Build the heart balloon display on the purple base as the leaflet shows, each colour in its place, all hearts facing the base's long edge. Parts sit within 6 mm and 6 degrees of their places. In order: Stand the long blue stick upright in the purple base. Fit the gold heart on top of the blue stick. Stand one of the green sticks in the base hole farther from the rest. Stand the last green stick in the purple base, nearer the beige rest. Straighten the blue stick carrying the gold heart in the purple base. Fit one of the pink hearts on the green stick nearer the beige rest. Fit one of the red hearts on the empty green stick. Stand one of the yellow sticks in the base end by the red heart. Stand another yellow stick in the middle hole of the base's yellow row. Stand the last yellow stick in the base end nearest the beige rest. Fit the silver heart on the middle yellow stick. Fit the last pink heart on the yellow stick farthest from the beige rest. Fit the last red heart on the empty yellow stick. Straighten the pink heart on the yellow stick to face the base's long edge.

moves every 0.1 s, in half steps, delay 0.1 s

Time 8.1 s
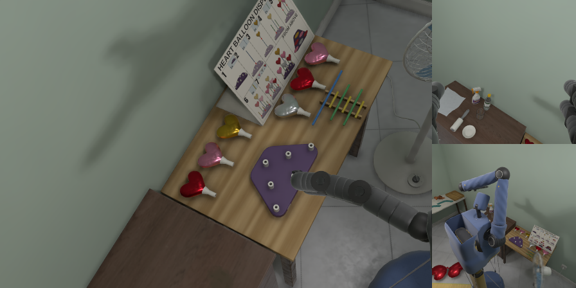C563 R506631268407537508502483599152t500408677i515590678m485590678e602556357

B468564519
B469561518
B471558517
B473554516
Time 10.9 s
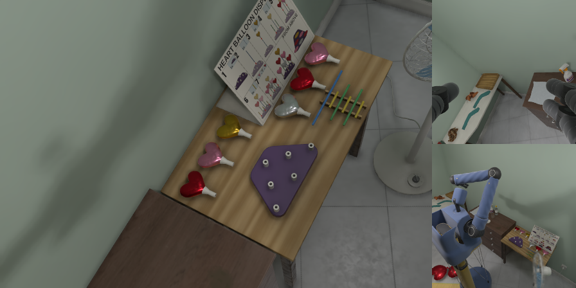C563 R497627219416542467505567575110t500430677i515562678m485562678e578568347

R490488557468478476500t500508500i500489500m500489500
R486490564469478475500t500509500i500488500m500488500
R483494573465478468500t500509500i500488500m500488500
R480498581464480463500t500509500i500488500m500488500
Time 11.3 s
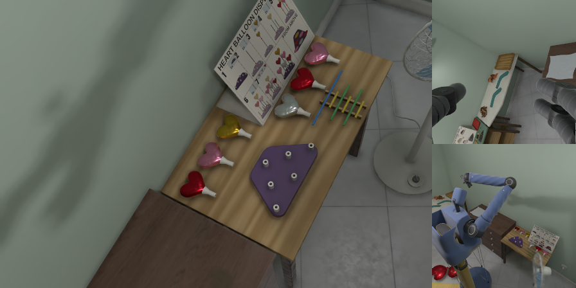C563 R495625232430547446510581557087t500440677i515549678m485549678e572593381

R481502588463482457500t500509500i500488500m500488500e508664653
R478510596462488450500t500509500i500495500m500495500
R480520602462494443500t500511500i500495500m500495500
R477530602464500439500t500511500i500496500m500496500
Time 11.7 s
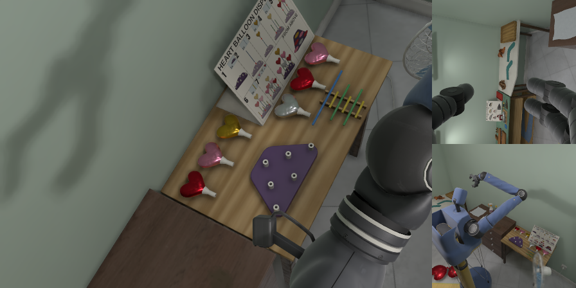C563 R491627252452550428536586536066t500451677i515539678m485539678e572621405

R477538602466506439500t500512500
R476548600470512441500t500505499i500494499m500494499
R478554596472520444500i500499500m500499500
R481562591474526445500t500503500e551598560
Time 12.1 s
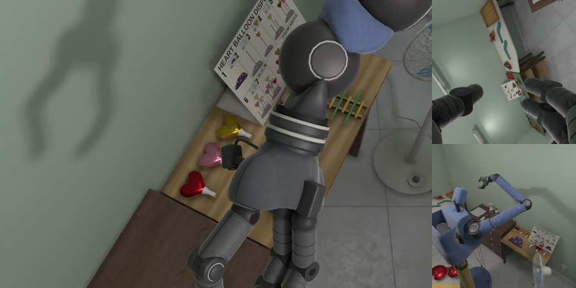C563 R486636274466550420572569512052t500460676i515534678m485534678e576643418

R483568588476530446500t500503500
R484572583476532449500
R484576579476536454500
R483580576475540455500
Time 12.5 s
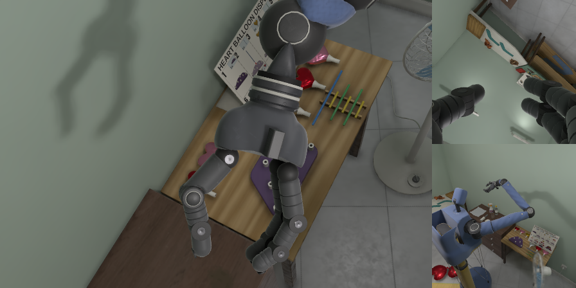C563 R483651293465547419591538482050t500463676i515535678m485535678e584660427

R487584574474542457500
R487586569472544460500e581594540
R487588566471546462500e584590535
R489590563471548467500e590586532
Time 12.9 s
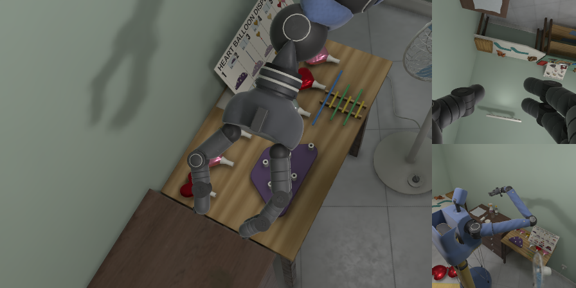C563 R479669308453543423586504450050t500463676i515535678m485535678e597677434

R490592561470550468500e589590527
R491594559466550471500e594590522
R488594556465550473500e594588518
R489598554463552476500
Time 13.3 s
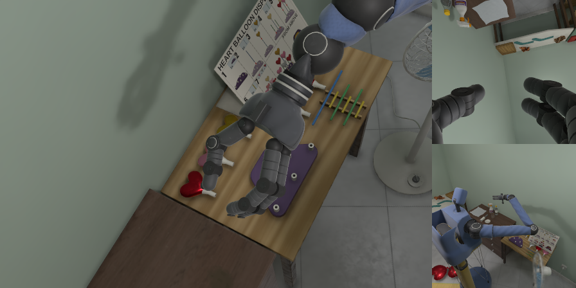C563 R476688322436538433561472426050t500463676i515535678m485535678e612694438

R490596552464554479500
R492600549462554482500
R491600548460554486500
R489602547459554487500e577586492
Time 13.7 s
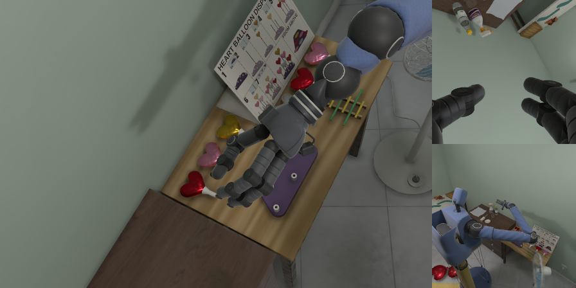C563 R474708334419532451525443422050t500463676i515535678m485535678e625711438

R490602545458554489500e570584488
R493602544456554493500e565590480
R494602545455554494500e561596475
R493600547452554495500e554596471
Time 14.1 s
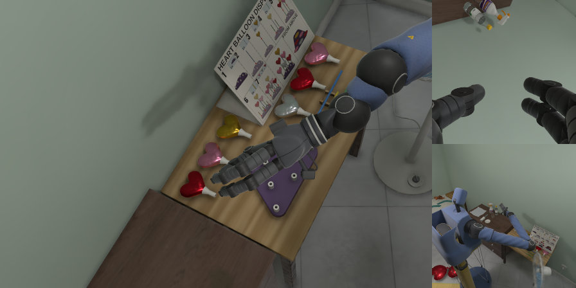C563 R472729345407527475493420441050t500463676i515535678m485535678e634728434

R495600548450554498500e547600463
R497602549449554500500e543602458
R498602550450554503500
R498598550449554505500
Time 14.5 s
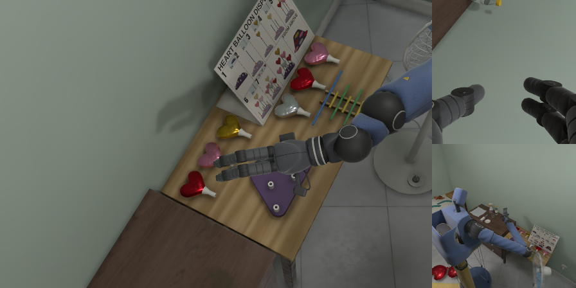C563 R470750357403524501476405480050t500463676i515535678m485535678e641748426

R503598550449554505500
R504596553448554506500e516602433
R505596554446554510500e508598431
R509594556446556513500e503594428
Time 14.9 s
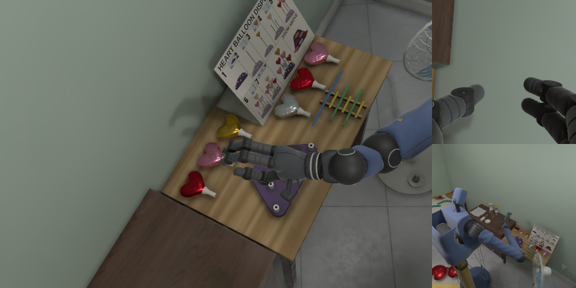C563 R471770370407527526480406527050t500463676i515535678m485535678e643770413

R513594556446556513500
R517590558446556513500
R518588559446556513500
R523584560445556514500e495560437
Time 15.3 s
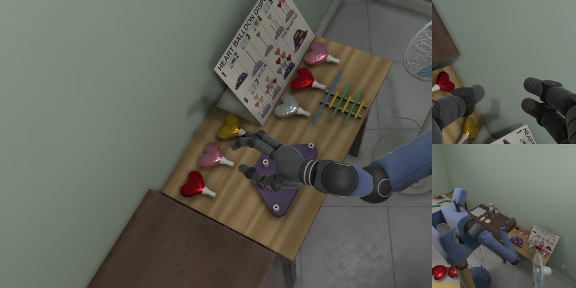C563 R475789384419535546505425566050t500463676i515535678m485535678e643787397

R526580562445556514500e498552441
R530576564447556515500e503550439
R535574567447556515500e509552433
R539570567446556513500e513558422
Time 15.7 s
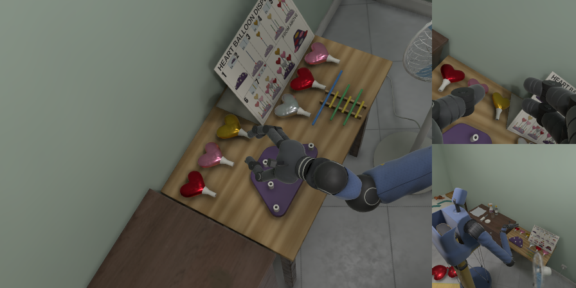C563 R482807398434549557540458582050t500463676i515535678m485535678e644797385

R543564569446556513500e511568398
R549558571446556513500e506574376
R556556570448554509500e498572369
R559548565450550506500e481566366
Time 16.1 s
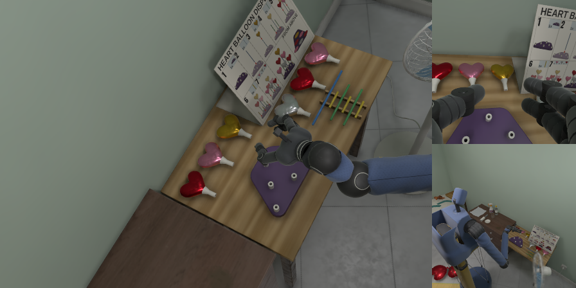C563 R492820413452568556572494570050t500463676i515535678m485535678e646810365

R561540561453546505500e456562358
R562534560456544504500e427554355
R567532560455542501500e398540369
R571528560454544499500e383518406
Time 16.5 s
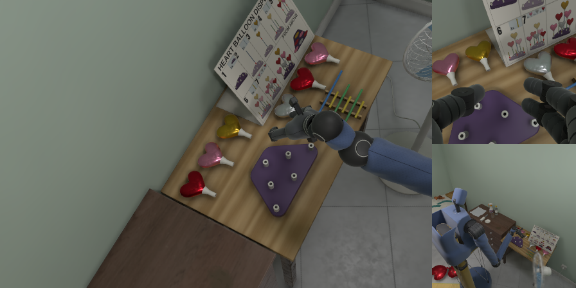C563 R506829427465584542589516542050t500463676i515535678m485535678e635820337

R575528565453546498500e382500456
R568524558455546497500e403486503
R557518552462542494500e435480543
R539508537475530492500e462480552
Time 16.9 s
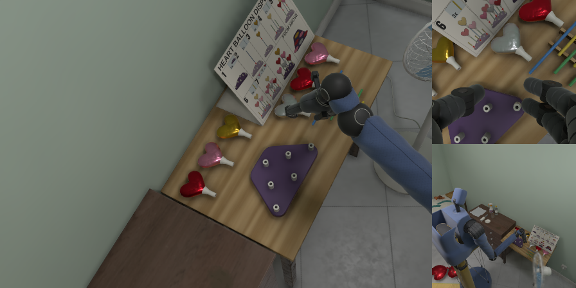C563 R521836439477595522597523506050t500463676i515535678m485535678e617820331

R516500516
R502494501
R498494496501500498500
R499496497i500499500m500499500
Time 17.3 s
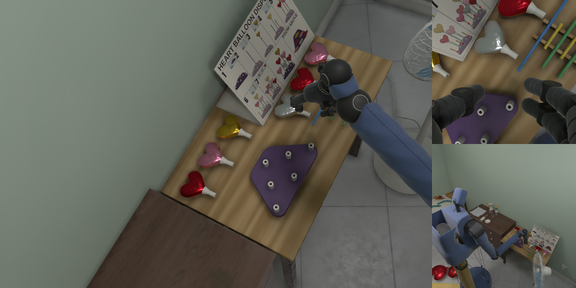C563 R524836441480596518598520499050t500463676i515535678m485535678e616819335

R504508505497508498500t500509500i500490500m500490500
R512524514491522495500t500512500i500487500m500487500
R517540526488530493500t500512500i500487500m500487500
R516554535486532492500t500512500i500489499m500489499
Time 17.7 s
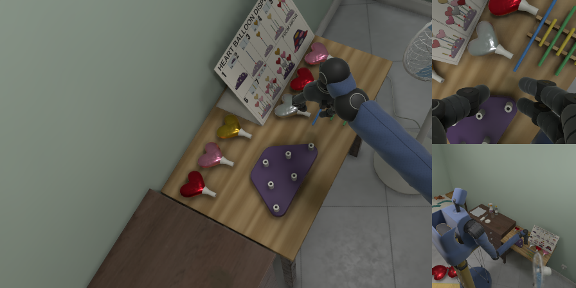C563 R526841444485598515597517486029t500473676i515524678m485525678e617818340

R516562540486532492500t500504499i500496499m500496499
R516562544485532489500t500513496i500489497m500489497
R519554551485530489500t500502499i500498499m500498499
R522544553486530487500t500511496i500491497m500491497
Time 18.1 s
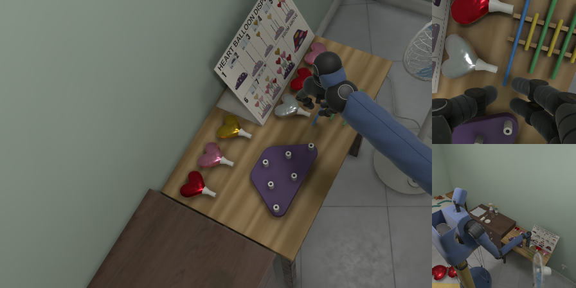C563 R529854454495600506592507463008t500484674i515515676m485515676e613814350

R522542541490526489500t500497503i500502502m500502502
R515546522492518493500t500504499i500496499m500496499
R504538505497510498500t500495503i500504502m500504502
hold
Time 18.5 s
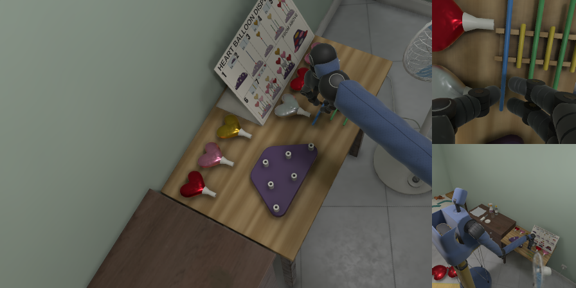C563 R532864460500600499586499450006t500486675i515514677m485514677e609810355

hold
hold
hold
hold
hold
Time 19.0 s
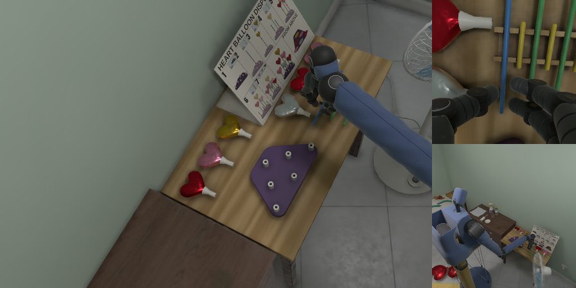C563 R532864460500600500586500449012t500482676i515517678m485517678e609810355

R502496497
hold
hold
hold
R501516498
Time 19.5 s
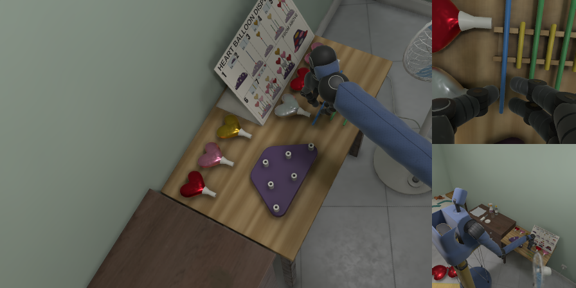C563 R532864459500600500586500449012t500482676i515517678m485517678e610811355

R500534500
R501540498
R501534498
R501524498
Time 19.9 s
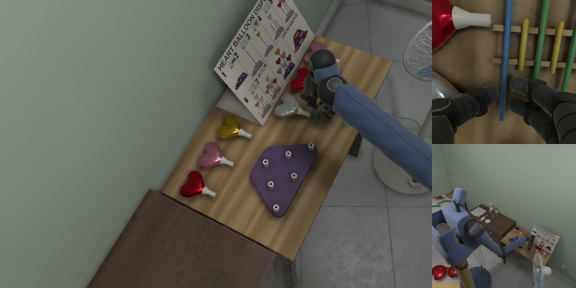C563 R532871460500600500586500449012t500482676i515517678m485517678e608811353

R501512498
R501502498
hold
hold
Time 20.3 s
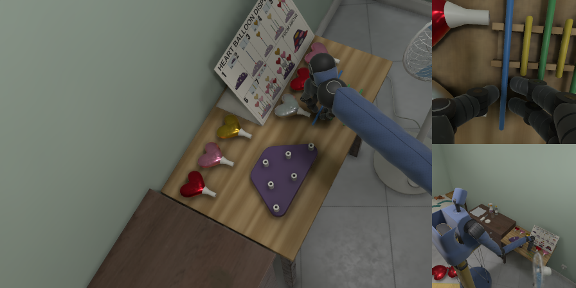C563 R532874460500600500586500449012t500482676i515517678m485517678e607811353

hold
Rt500505500i500496500m500496500
hold
Rt500505500i500496500m500496500
Rt500505500i500495500m500495500
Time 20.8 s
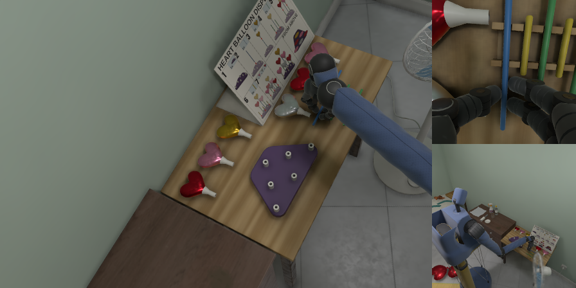C563 R532874460500600500586500449006t500486677i515514678m485514678e607811353

Rt500501500i500500501m500499500
Rt500505498i500497499m500497499
Rt500509496i500494497m500494497
Rt500512494i500491496m500491496
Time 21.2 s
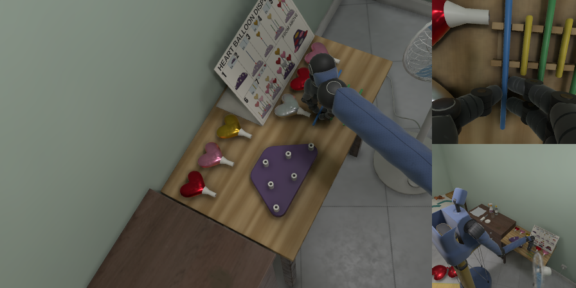C563 R532874460500600500586500449004t500487677i515513678m485514678e607811353

hold
Rt500512495i500491497m500491497
hold
hold
R502470497508494502500i500491496m500490496
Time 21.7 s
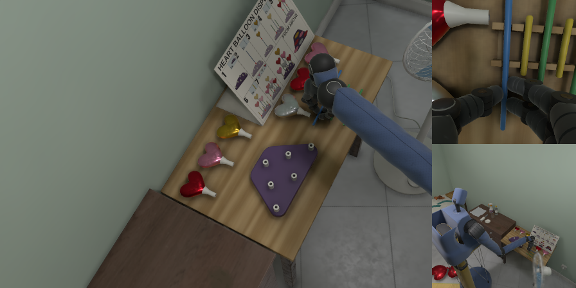C563 R532874460500600500586500449003t500488676i515513678m485513678e607811353

R500442493516488505500
R497436482524484507500
R493446468528480507500
R489454456530476508500
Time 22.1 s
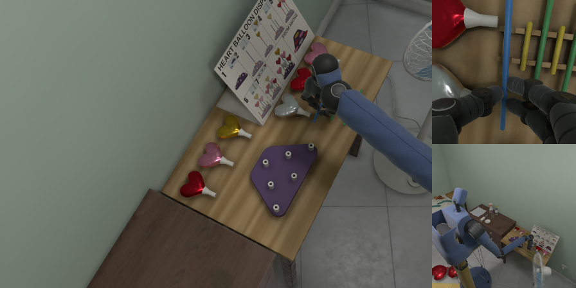C563 R531864458496599512590509458003t500488676i515512678m485513678e617815347

R484454451532476509500
R483458450531476511500
R482462452531476511500
R478464455532476509500e546516453
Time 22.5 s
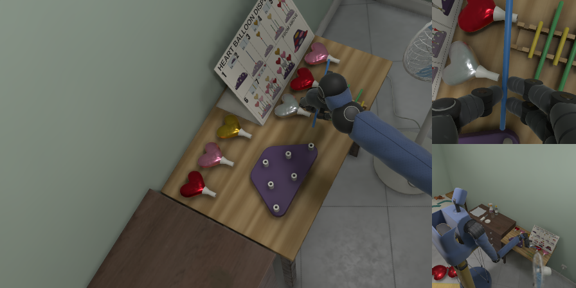C563 R527855448485594532595522478003t500488676i515512678m485513678e629820337

R475466455534476509500e553512464
R476468458533476510500e551510468
R475472460533476510500e544508468
R472474460533476510500e545506475
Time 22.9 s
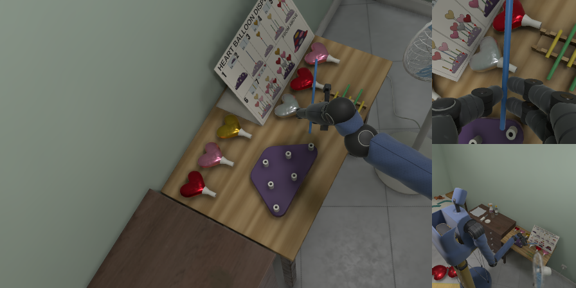C563 R522848440473583549595531500003t500488676i515512678m485513678e645822334

R469476461533478510500
R468478463533478510500
R469478466534478509500
R467484465534478509500
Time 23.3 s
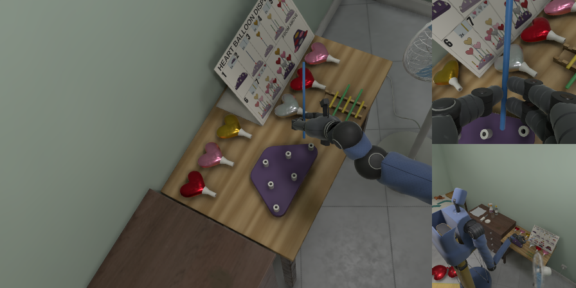C563 R516843433460568561591534522003t500488676i515512678m485513678e656821333

R467488465533476510500
R468492463533476510500e540494503
R468492463533478510500e538490511
R468498463534478509500e533490515
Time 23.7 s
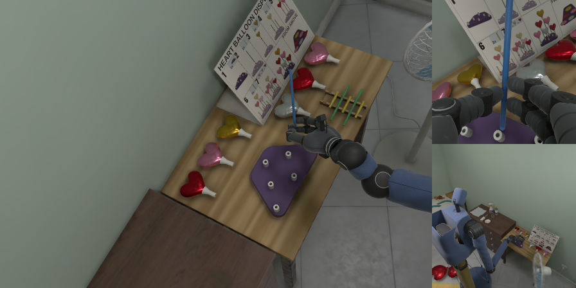C563 R508840426446550567584531544003t500488676i515512678m485513678e663820333

R470502464534476509500
R471504462533476510500
R469508461533476510500
R470514459533476510500
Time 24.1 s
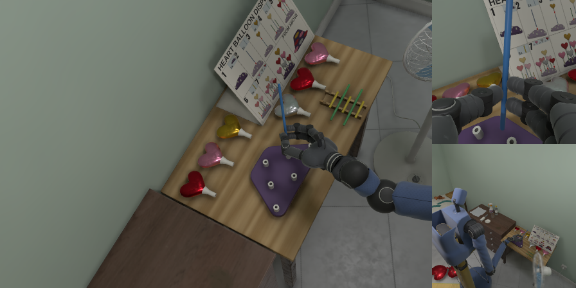C563 R502840419433531567574523563003t500488676i515512678m485513678e669819334

R471518462533476510500
R472522465533476510500e507488539
R474524473532476509500
R479532488526478506500
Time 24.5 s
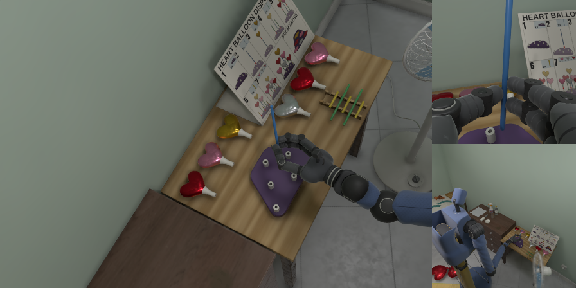C563 R495843412421510560561511578003t500488676i515512678m485513678e670817340

R482536499520482505500
R488524505514490504500
hold
hold
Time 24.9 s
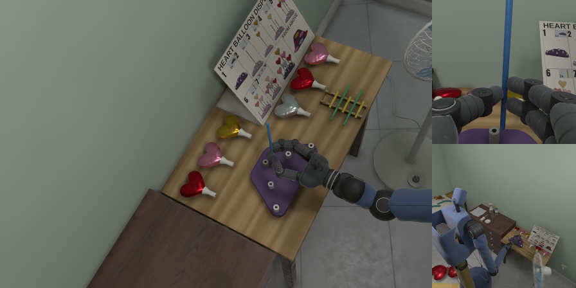C563 R491849411415500553553502585003t500488676i515512678m485513678e668816343

hold
hold
hold
R495500497
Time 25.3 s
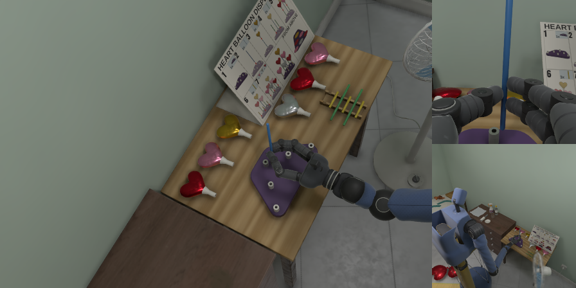C563 R492849411415500553553502585003t500488676i515512678m485513678e668816344

R490502497498500499500
R489504496
R489504498
R490504497
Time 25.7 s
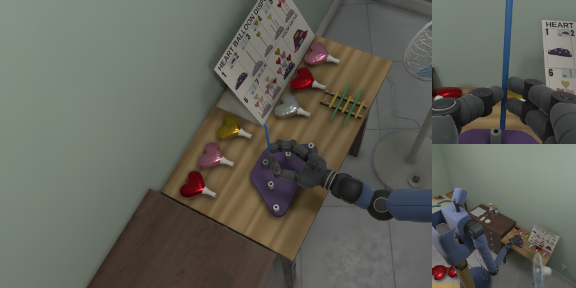C563 R490850411415501553553502585003t500488676i515512678m485513678e666817343

R490502497
R490504497
R489504498
R490504497501500498500
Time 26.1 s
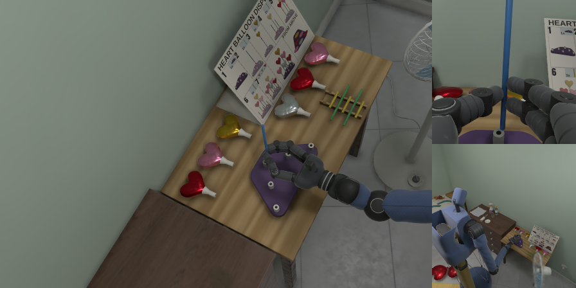C563 R488851411415501553553502585003t500488676i515512678m485513678e664817343

R490502497
R490502497
R495506497498500499500
R499510497
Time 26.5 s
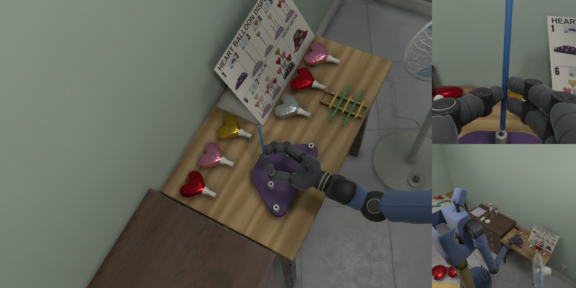C563 R485852411415502553553502585003t500488676i515512678m485513678e662818343

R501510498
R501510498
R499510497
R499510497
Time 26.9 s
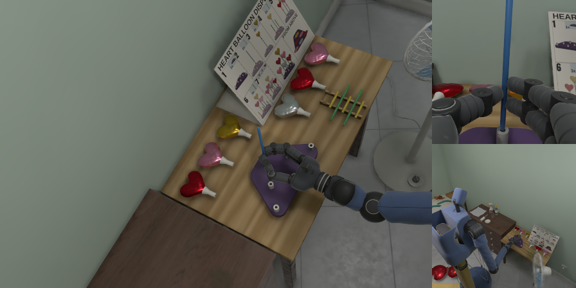C563 R485855411415502553553502585003t500488676i515512678m485513678e661818342

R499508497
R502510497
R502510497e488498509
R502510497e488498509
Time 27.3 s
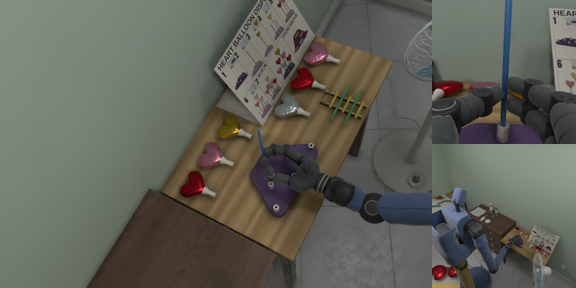C563 R485857411415502553553502585003t500488676i515512678m485513678e660818342

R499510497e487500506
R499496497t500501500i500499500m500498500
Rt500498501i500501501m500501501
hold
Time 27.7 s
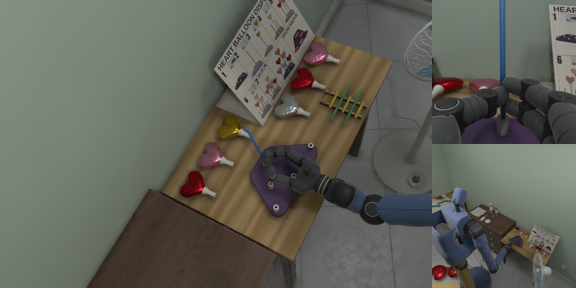C563 R486858411415502553553502585000t500494674i515508676m485508676e660818342

Rt500499501
hold
Rm500499500
Rt500501500i500499500
hold
Rt500499500i500501500m500501500
Rt500494501i500505501m500504501
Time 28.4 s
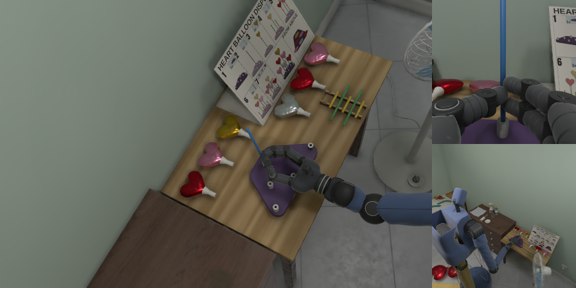C563 R486858411415502553553502585000t500493675i515508677m485509677e660818342

Rt500488502i500509501m500508501
Rt500488502i500509501m500509501
R499498497t500491501
Rt500496500
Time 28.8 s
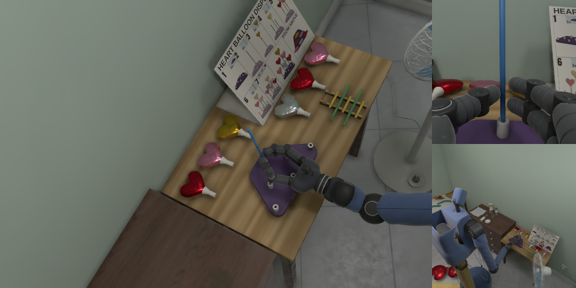C563 R485858411415502553553502585013t500481677i515517678m485517678e660818342

hold
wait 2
R496498500501500494500
R492496502500500488500
R489494503501500487500
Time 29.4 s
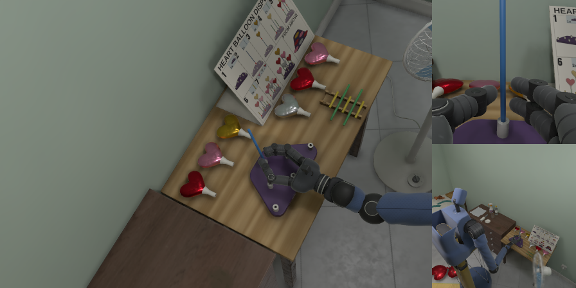C563 R485858411415504553553501585016t500480676i515518678m485518678e660818343

R492496502501500487500
R496498500
hold
R500500496498500499500
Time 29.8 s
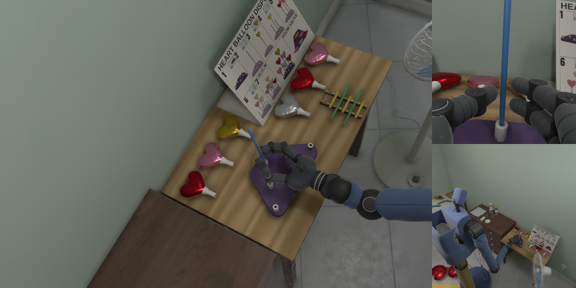C563 R483858412416510553553497585016t500480676i515518678m485518678e660817345

R500498496
hold
hold
hold
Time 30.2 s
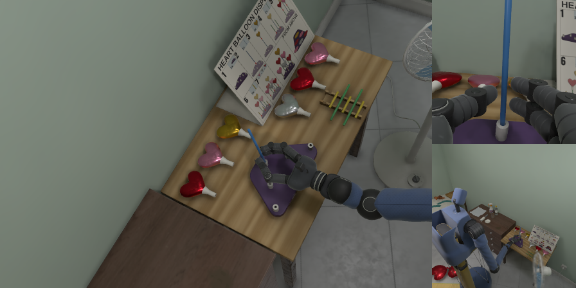C563 R483858412416511553553497585016t500480676i515518678m485518678e660817345

Rt500505500i500495500m500495500
hold
Rt500505500m500495500
Rt500505500i500495500m500495500
Rt500505500i500495500m500495500
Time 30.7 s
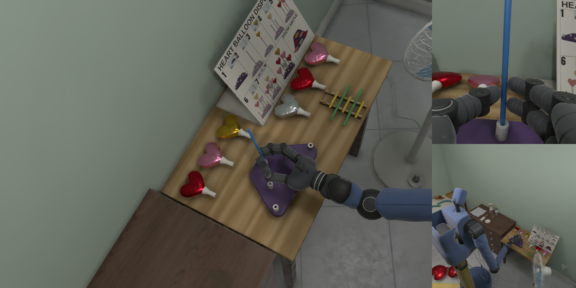C563 R483858412416511553553497585006t500485677i515513678m485514678e660817345

Rt500499500i500499500m500499500
Rt500504498i500497498m500496498
Rt500509496i500494497m500493497
Rt500513495i500492497m500491496
